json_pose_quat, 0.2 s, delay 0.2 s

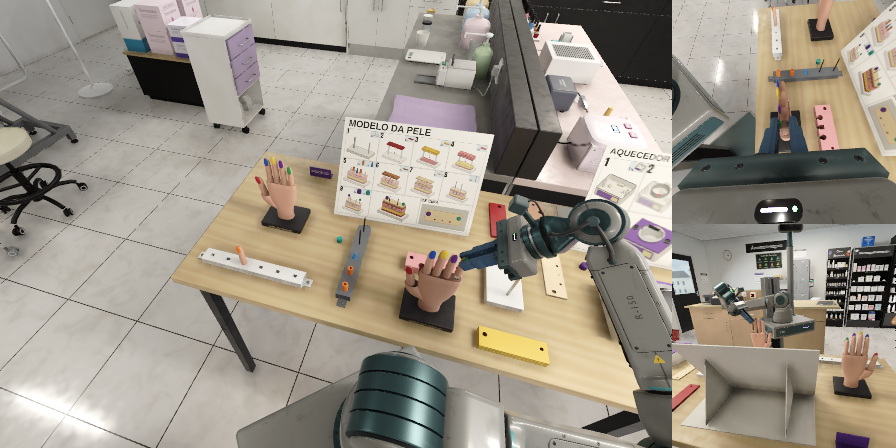R 242 -292 223, 46 50 -73, 75 -66 2, 13. Base. Head -25 47. Camera -5 116 762, 61 -29 -73, -42 -91 0
{"arm": {"position": [0.242, -0.292, 0.223], "rotation": [0.142, -0.846, -0.385, -0.339], "gripper": 0.013}, "base": [0.000, 0.000, 0.000], "head": [-0.436, 0.826]}

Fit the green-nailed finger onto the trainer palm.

{"arm": {"position": [0.242, -0.293, 0.214], "rotation": [0.139, -0.847, -0.386, -0.336], "gripper": 0.000}, "head": [-0.435, 0.826]}
